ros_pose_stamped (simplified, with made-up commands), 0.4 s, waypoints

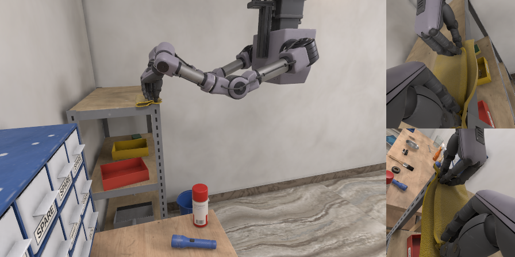R 682 -83 1319, 7 0 -100, 45 89 3, 1, tips 13 35 125, 21 51 125, 5 51 127, -11 47 122, -28 48 110. L 684 66 1318, 7 0 -100, -43 90 -3, 0, tips 14 -38 125, 21 -52 126, 5 -52 126, -11 -47 122, -28 -48 109. Base. Camera 759 1050 1492, -24 -92 -31, -97 26 -2
right_pose: {position: {x: 0.6819, y: -0.0825, z: 1.3186}, orientation: {x: 0.229, y: 0.973, z: 0.008, w: 0.035}}
right_gripper: {position: 0.0008}
right_thumb: {thumb_x: 0.0135, thumb_y: 0.0353, thumb_z: 0.1254}
right_index: {index_x: 0.0208, index_y: 0.0515, index_z: 0.1254}
right_middle: {middle_x: 0.0050, middle_y: 0.0506, middle_z: 0.1266}
right_ring: {ring_x: -0.0108, ring_y: 0.0471, ring_z: 0.1219}
right_little: {little_x: -0.0283, little_y: 0.0480, little_z: 0.1096}
left_pose: {position: {x: 0.6837, y: 0.0664, z: 1.3177}, orientation: {x: -0.223, y: 0.974, z: -0.009, w: 0.036}}
left_gripper: {position: 0.0000}
left_thumb: {thumb_x: 0.0137, thumb_y: -0.0376, thumb_z: 0.1255}
left_index: {index_x: 0.0208, index_y: -0.0517, index_z: 0.1261}
left_middle: {middle_x: 0.0050, middle_y: -0.0524, middle_z: 0.1261}
left_ring: {ring_x: -0.0107, ring_y: -0.0469, ring_z: 0.1220}
left_little: {little_x: -0.0284, little_y: -0.0485, little_z: 0.1091}
base: {forward: 0.0000, left: 0.0000, turn_left: 0.000}

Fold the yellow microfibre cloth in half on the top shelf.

right_pose: {position: {x: 0.6872, y: -0.0834, z: 1.3468}, orientation: {x: 0.240, y: 0.970, z: 0.006, w: 0.033}}
right_gripper: {position: 0.0000}
right_thumb: {thumb_x: 0.0169, thumb_y: 0.0552, thumb_z: 0.1187}
right_index: {index_x: 0.0203, index_y: 0.0442, index_z: 0.1222}
right_middle: {middle_x: 0.0050, middle_y: 0.0432, middle_z: 0.1236}
right_ring: {ring_x: -0.0103, ring_y: 0.0471, ring_z: 0.1219}
left_pose: {position: {x: 0.6884, y: 0.0664, z: 1.3459}, orientation: {x: -0.222, y: 0.974, z: -0.009, w: 0.034}}
left_gripper: {position: 0.0005}
left_thumb: {thumb_x: 0.0169, thumb_y: -0.0571, thumb_z: 0.1187}
left_index: {index_x: 0.0198, index_y: -0.0410, index_z: 0.1220}
left_middle: {middle_x: 0.0050, middle_y: -0.0463, middle_z: 0.1232}
left_ring: {ring_x: -0.0112, ring_y: -0.0468, ring_z: 0.1220}
left_little: {little_x: -0.0288, little_y: -0.0483, little_z: 0.1088}
base: {forward: -0.0002, left: 0.0002, turn_left: 0.000}
